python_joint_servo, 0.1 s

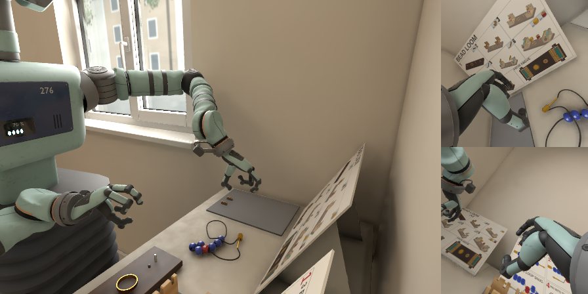R joints 25 35 -72 130 -38 -86 122, 383 -35 986, 79 34 -51, 56 -8 82, 32, tips 13 9 92, 13 70 93, 6 36 62. L joints 81 64 -91 108 64 -67 104, 531 205 946, 0 -3 -100, -100 -7 0, 33, tips 13 -8 92, 13 -71 93, 5 -36 62. Torso joints 292. Base. Camera 686 -384 1242, -33 91 -27, 94 34 0
right.servo_j([0.436, 0.619, -1.249, 2.273, -0.655, -1.510, 2.125])
right.gripper.move(0.032)
right.move_thumb(0.013, 0.009, 0.092)
right.move_index(0.013, 0.070, 0.093)
right.move_middle(0.006, 0.036, 0.062)
left.servo_j([1.417, 1.110, -1.583, 1.890, 1.120, -1.166, 1.816])
left.gripper.move(0.033)
left.move_thumb(0.013, -0.008, 0.092)
left.move_index(0.013, -0.071, 0.093)
left.move_middle(0.005, -0.036, 0.062)
torso.move(0.292)
base.move(0.000, 0.000, 0.000)

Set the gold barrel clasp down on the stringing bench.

finish()
